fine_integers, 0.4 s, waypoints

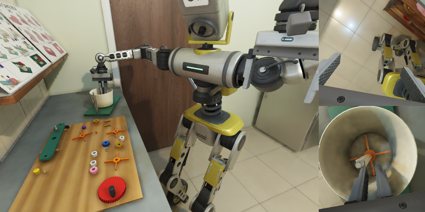R 250 -584 84, 18 18 -97, 73 -69 1, 15. L 195 281 309, 0 0 -100, 0 -100 0, 110. Base. Camera 613 359 441, -59 -67 -44, -74 67 -3
25033,-58446,8420,-27747,-11969,-3691,1482,19484,28095,30920,31414,1,5,11000,0,0,0

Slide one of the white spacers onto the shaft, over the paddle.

23152,-56795,13589,-27732,-11964,-3818,1482,19488,28089,30918,31413,-1,8,11000,-1,2,0
